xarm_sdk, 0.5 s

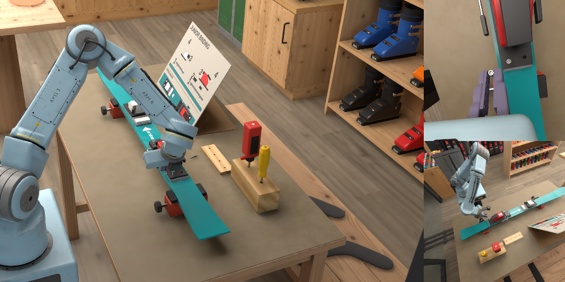R 500 113 127, 1 49 -87, 100 -1 1, 8. Base. Camera 38 -1106 1069, 37 75 -55, 91 -41 5
arm.set_servo_cartesian([499.8, 112.8, 127.2, 179.6, -29.3, 89.5])
arm.set_gripper_position(90)
base.move(0.0, 0.0, 0.0)

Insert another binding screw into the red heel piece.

arm.set_servo_cartesian([554.9, 94.7, 132.4, 178.8, -54.6, 91.2])
arm.set_gripper_position(0)
